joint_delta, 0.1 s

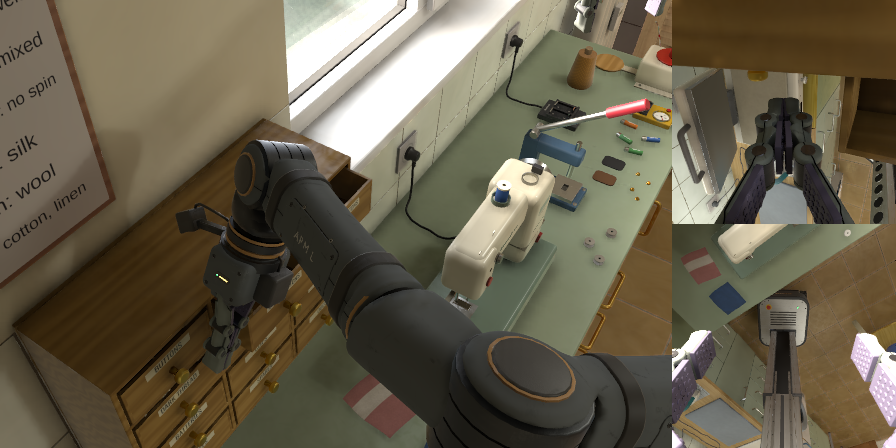R joints 109 -21 7 8 -115 23, 609 9 1469, -1 0 -100, 0 -100 0, 106. L joints -9 107 85 83 -90 -152, 400 654 1308, -16 40 -90, 48 -76 -43, 0. Torso joints 945. Camera -49 699 1974, 64 -26 -72, -38 -93 0

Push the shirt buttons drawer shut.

R500501500500500499500 L550472595489423534500
